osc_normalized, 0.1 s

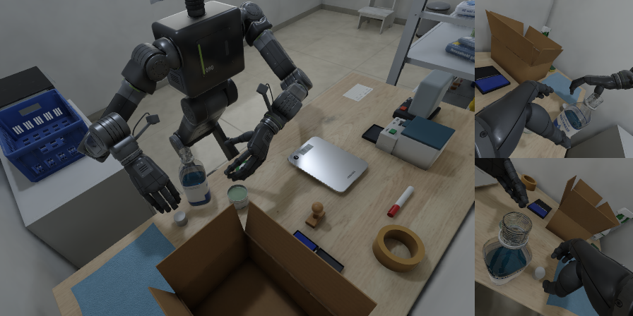R 355 -440 1022, 1 9 -100, 100 2 2, 54, tips 15 15 124, 21 81 125, 4 87 125, -12 85 122, -27 84 111. L 405 -254 1063, -56 -69 -46, -77 63 1, 96, tips 15 12 123, 21 -106 124, 4 -106 125, -13 -107 122, -28 -104 102. Camera 844 -557 1596, -56 42 -71, 67 73 -9

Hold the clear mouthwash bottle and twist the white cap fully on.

[-0.003, 0.003, -0.056, -0.038, 0.006, 0.018, -0.25, 0.000, 0.000, 0.000, 0.000, 0.000, 0.000, 0.000, 0.000, 0.000, 0.000, 0.000, 0.000, 0.000, 0.000, 0.000, -0.015, -0.018, -0.031, 0.004, -0.013, -0.012, -1.00, 0.000, 0.000, 0.000, 0.000, 0.000, 0.000, 0.000, 0.000, 0.000, 0.000, 0.000, 0.000, 0.000, 0.000, 0.000]
